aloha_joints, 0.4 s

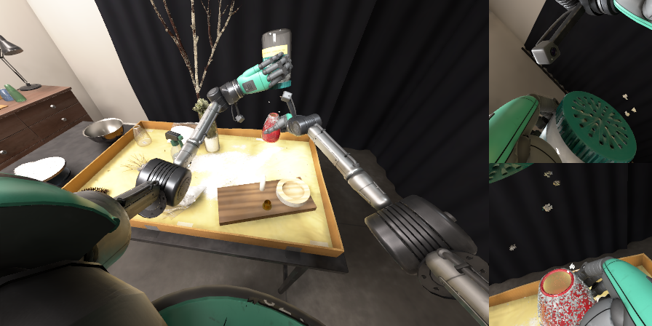R joints 61 -2 -52 48 33 -37 74, 685 127 215, 18 73 -66, 97 -25 -1, 68, tips 15 6 124, 21 87 125, 4 91 125, -13 88 122, -28 84 109. L joints 49 14 -7 58 -53 61 5, 686 136 439, 85 -38 36, 49 83 -27, 82, tips 15 2 124, 21 -94 125, 4 -95 125, -13 -95 121, -28 -90 109. Torso joints 433. Base. Head 20 44. Camera 80 29 591, 67 25 -70, 34 -94 0
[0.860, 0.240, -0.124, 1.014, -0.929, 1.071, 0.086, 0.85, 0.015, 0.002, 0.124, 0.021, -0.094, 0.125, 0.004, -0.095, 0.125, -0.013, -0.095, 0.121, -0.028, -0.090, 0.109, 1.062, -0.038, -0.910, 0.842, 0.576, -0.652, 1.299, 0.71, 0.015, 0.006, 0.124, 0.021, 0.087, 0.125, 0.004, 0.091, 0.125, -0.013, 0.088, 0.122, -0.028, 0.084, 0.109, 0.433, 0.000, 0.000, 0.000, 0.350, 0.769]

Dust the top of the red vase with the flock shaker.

[0.897, 0.224, -0.151, 0.990, -0.930, 1.046, 0.086, 0.70, 0.016, -0.039, 0.120, 0.020, -0.072, 0.125, 0.004, -0.084, 0.125, -0.012, -0.089, 0.122, -0.028, -0.090, 0.109, 1.060, -0.035, -0.909, 0.848, 0.575, -0.654, 1.301, 0.56, 0.016, 0.030, 0.122, 0.020, 0.074, 0.125, 0.005, 0.082, 0.125, -0.012, 0.084, 0.122, -0.028, 0.084, 0.109, 0.433, 0.000, 0.000, 0.000, 0.349, 0.769]
